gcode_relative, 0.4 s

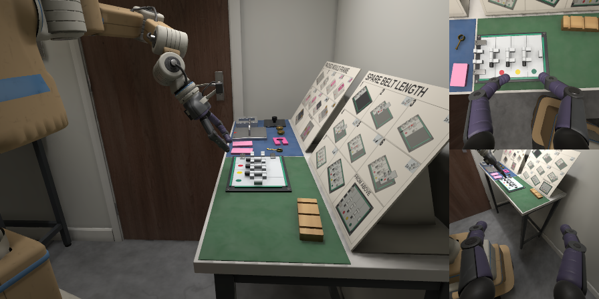R 313 -99 242, 27 85 -46, 96 -29 4, 126, tips 0 -74 146, 0 74 147. L 321 470 108, 54 18 -82, 32 -95 0, 50, tips 0 34 146, 0 -33 146. Camera 623 -168 347, -41 84 -34, 91 42 -6

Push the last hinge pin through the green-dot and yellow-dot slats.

M2
